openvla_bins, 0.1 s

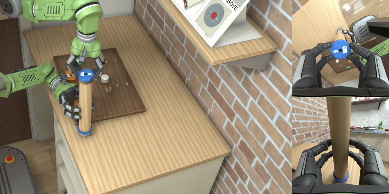R -225 46 1525, 68 55 -48, -73 42 -54, 38, tips 18 -27 146, 18 27 146, -18 27 146, -18 -27 146. L -201 -82 1394, -12 70 71, -99 -15 -2, 41, tips 18 29 146, 18 -28 146, -18 -26 146, -18 26 146. Base. Camera 1272, 12 -70 -71

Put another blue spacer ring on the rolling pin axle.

128 128 128 128 128 128 46 128 128 128 128 128 128 128 128 128 128 128 128 128 129 129 128 128 128 54 128 128 128 128 128 128 128 128 128 128 128 128 128 128 128
